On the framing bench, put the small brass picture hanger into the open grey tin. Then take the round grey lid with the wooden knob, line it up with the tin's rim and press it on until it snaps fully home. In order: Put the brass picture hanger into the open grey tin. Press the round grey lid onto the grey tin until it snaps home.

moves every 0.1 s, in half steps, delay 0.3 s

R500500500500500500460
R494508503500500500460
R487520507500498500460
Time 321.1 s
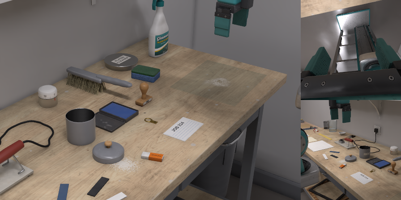C528 R556609560500600500556500583094e625527540

R477536514500498500470
R470550521500498500500
R460562526500498500500
R453572531500496500500
R451576533
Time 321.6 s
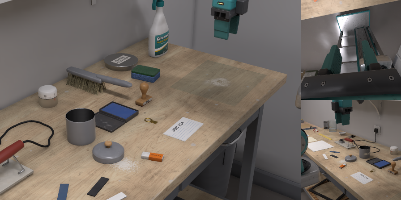C528 R552615562500600500555500583044e620528542

R449576533500498502500
R449578531500498502500
R449578531500496500500
R449578533
R445578536502498502500
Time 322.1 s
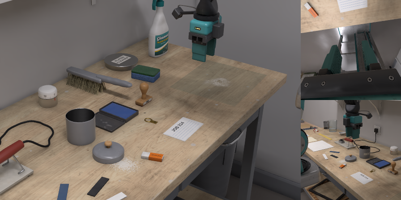C528 R539635571500600500553500585044e597533550

R445572536502498502500
R441570536500498502500
R438568540500496500500
R436564541
R445568536500498502500
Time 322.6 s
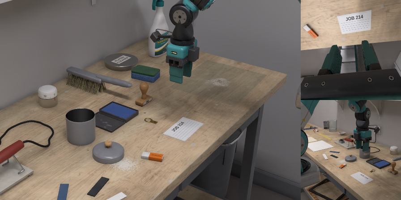C528 R525656580500600500551500586044e575546560

R458580526500498502500
R470584517
R479580512500498500500
R487566507500496500500
R490556505
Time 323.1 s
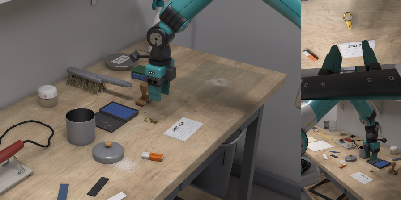C528 R510677589500600500549500587044e558566569

R492542503
R496528502
R498514500
hold
R500500500
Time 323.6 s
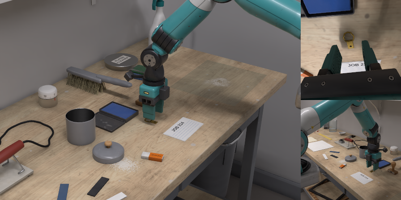C528 R507692591501600500547500588044e551580572

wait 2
R498502500
R496506500
R496508500
R496508500500502500500
R496508500
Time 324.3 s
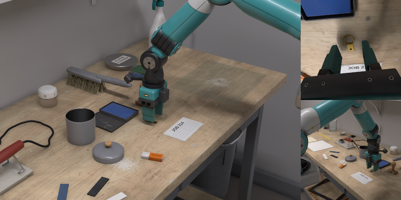C528 R507694591500600500547500588044e550582572

R496510500
R496508500
R498508500
R500508500500502500500
R500508500
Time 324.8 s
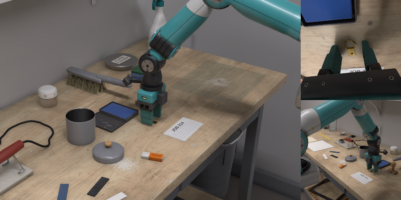C528 R505697591500600500548500588044e549585573

R500506500
R500500500
hold
hold
hold
hold
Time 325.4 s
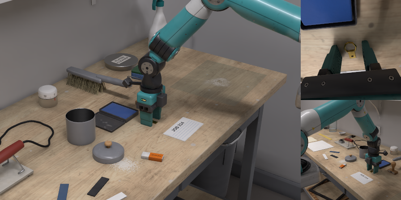C528 R505698591500600500549500587044e549586573

hold
R500500500500500500478
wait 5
R500488500
R500474500500500502500
R500456500502500504500
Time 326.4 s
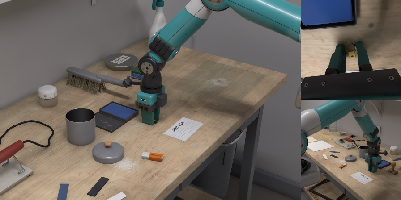C528 R505698591500600500549500587025e549586573

R498442500503498506500
R489422495505498508500
R479412490505500508500
R462418478505500508500
R446436467505500508500
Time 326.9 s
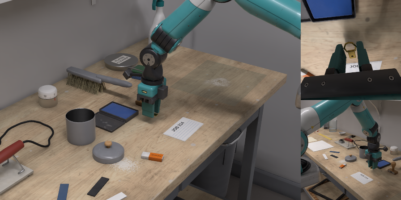C528 R505689591497600501548500588025e552578571

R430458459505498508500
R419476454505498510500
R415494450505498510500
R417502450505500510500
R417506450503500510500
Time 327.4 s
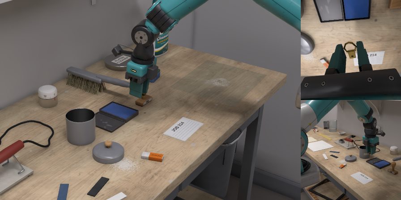C528 R493670585490599506548500588025e554569563

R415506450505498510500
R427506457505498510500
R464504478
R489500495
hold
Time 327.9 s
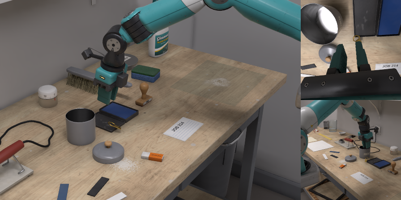C528 R469670571482598510547500588022e545582553

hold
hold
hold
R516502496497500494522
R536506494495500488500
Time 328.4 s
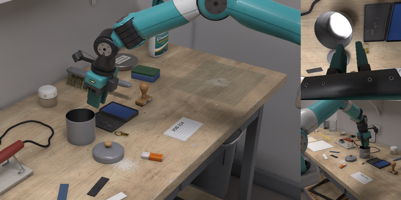C528 R465670568479597511547500588022e543585551

R553508491493500487500
R565508489492502485500
R565508489492500485500
R555508490492500485500
R539506492493500487500
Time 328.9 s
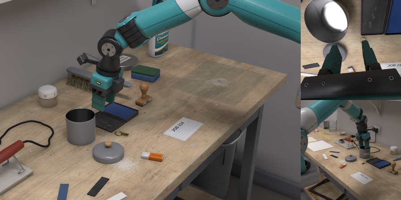C528 R471671567486599508547500588044e545582552

R526504495493500487500
R514500499
hold
hold
hold
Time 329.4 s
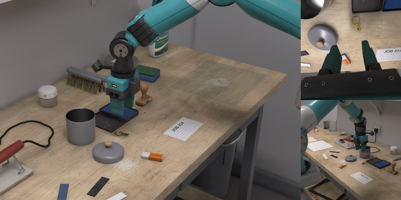C528 R485673564499600501547500588044e547577553

R498516504500496500494
R497536510500494500500
R496554517500492500500
R494564519500490500500
R494562517500490500500
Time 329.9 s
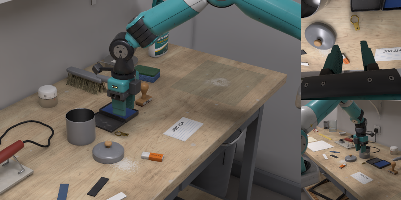C528 R485675565500600500545500589037e547578554

R495552515500492500500
R497534510500492500500
R499524506500492500500
R498512504
R498502502500498500500
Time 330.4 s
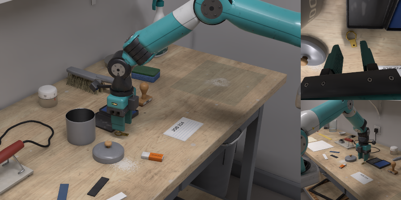C528 R483691569500600500538500593038e543590557

hold
hold
R502502500
R502504500
R500508500
R500508500
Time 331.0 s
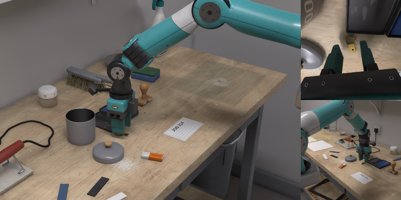C528 R483693570500600500534500594038e542593558

R500508500
R500508500
R500510500
R502508500
R500508500
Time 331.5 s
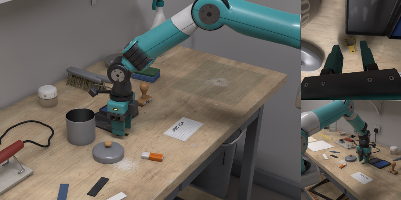C528 R483695570500600500535500594038e541594558

R500508500
R500508500
R500508500
R500508500
R500506500
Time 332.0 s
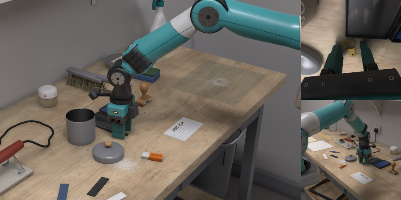C528 R483697570500600500535500594038e541596558

R500500500
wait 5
R500500500500500500484
hold
hold
hold
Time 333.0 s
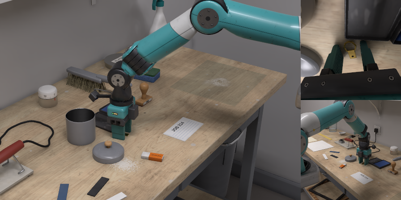C528 R483698570500600500535500594038e541597558

hold
R500500500500500500496
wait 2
R500488500
R500474500500500502500
R500458500503500506500
R500444500503500510500
R498426500503500510500
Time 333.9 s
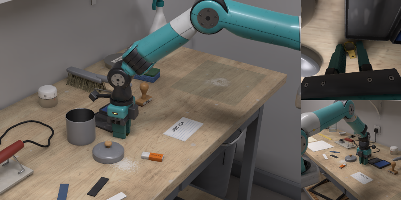C528 R483697570500600500535500594025e541596558

R494414501505500510500
R483412496505500510500
R467424491503500510500
R440454484503500512500
R419484478505500512500
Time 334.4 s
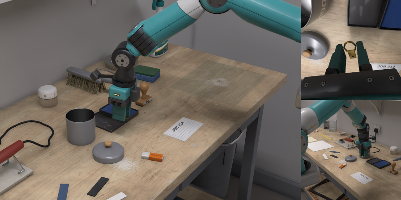C528 R483680570492600503535500594025e546581556

R421504478505500510500
R430506479503500512500
R442508486503500514500
R455506489503500512500
R469504491503500508500
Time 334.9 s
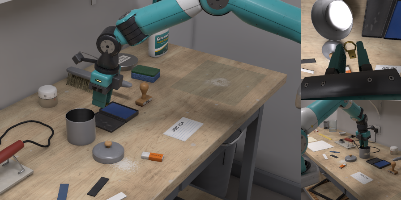C528 R467669566483598507535500594025e544584551

R481504496502500504500
hold
hold
hold
hold
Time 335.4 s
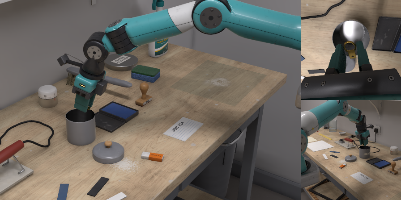C528 R456671563475596509535500594025e540594549

hold
R494506503
R486516505
R482530506
R482540506
R488550505
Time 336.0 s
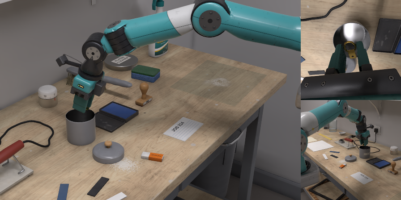C528 R454672563475596510535500594025e540595549

R496554502
R500544500
R500538500
R500524500
R500514500
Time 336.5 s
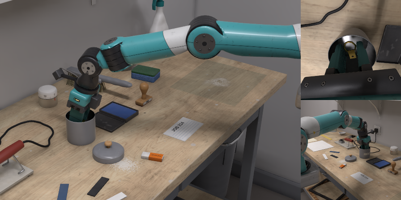C528 R452684564475596510535500594025e538611550

R500506500
R500502500
hold
hold
R500500500500500500510
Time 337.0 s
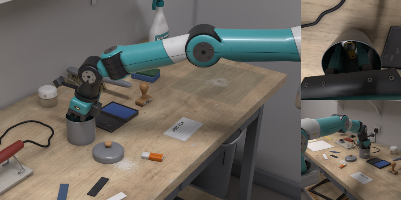C528 R452689564475596510535500594025e538616550

R500500500500500500504
hold
hold
hold
hold
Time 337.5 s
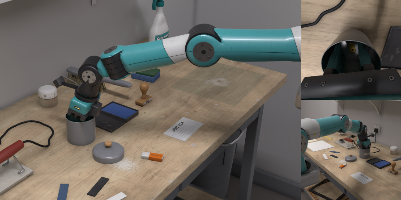C528 R452689564475596510535500594029e538616550

hold
R500486500
R500470500
R500452500
R502442498
R515430486
R531430471
R550456453
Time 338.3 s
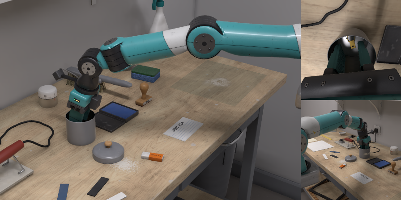C528 R451681564474596510535500594029e538611550

R564490441
R570506439
R570510439
R561524446
R546536459
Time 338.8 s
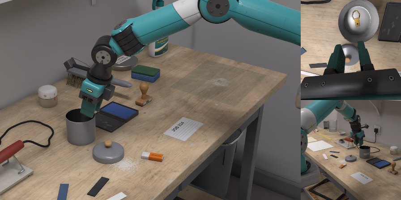C528 R463670553474596510535500594029e543585544

R528546475
R513544489
R506534497
R502522500
R500510500
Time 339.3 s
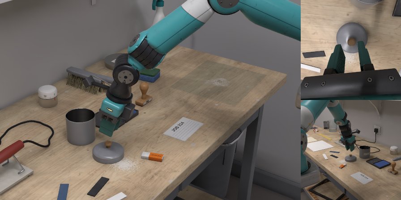C528 R476679542474596510535500594029e546577537

hold
R500500500
hold
R500502500500500500509
R496510502
R494518503
R492524503
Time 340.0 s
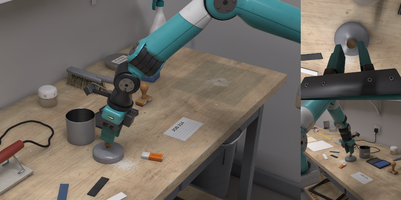C528 R476683542475596510535500594029e545580537

R492528503
R494522503
R496512500
R498504500
hold
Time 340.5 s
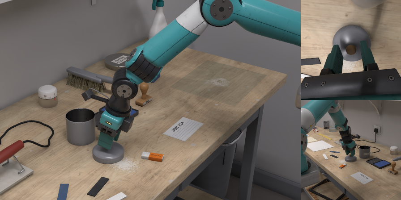C528 R475688543475596510535500594038e543585537

R500500500
hold
R500500500500500500462
hold
hold
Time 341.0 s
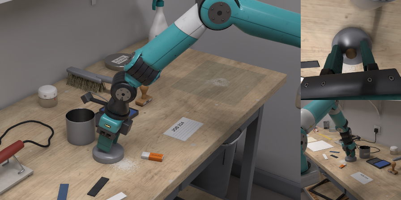C528 R474690543475596510535500594038e542587538

hold
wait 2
R500488500
R500472500
R500454500
R500440500
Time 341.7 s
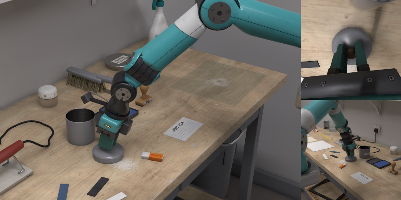C528 R474690543475596510535500594019e542587538

R500420500
R496408502
R483414516
R467434533
R449466551
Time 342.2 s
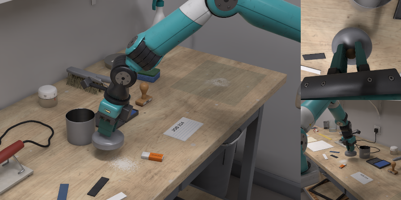C528 R474676543474596510535500594019e546577538

R436490563
R436504563
R445504554
R458508540
R467510531
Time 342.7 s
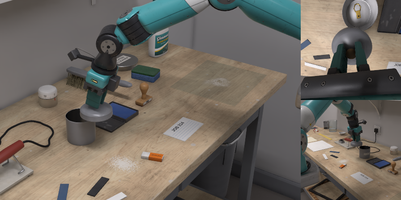C528 R463662553475596510535500594019e545578543

R480512520
R491510509
R496504502
R498502500
hold
